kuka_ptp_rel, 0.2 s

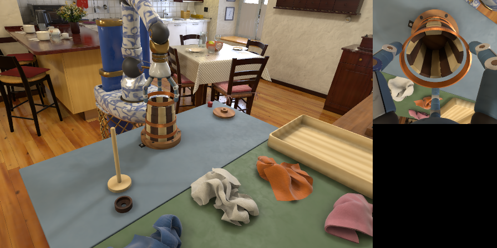R joints 63 0 53 118 0 62 -98, 396 -64 209, 0 0 -100, 5 100 0, 122, tips 0 -68 146, 60 36 147, -60 36 145. Torso joints 483. Base. Camera 1162 -596 598, -65 58 -49, 65 76 4

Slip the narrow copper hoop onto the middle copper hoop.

PTP_REL {A1 -0.47, A2 1.15, A3 0.35, A4 -0.44, A5 -1.52, A6 0.33, A7 1.54}
GRIP(107.7)
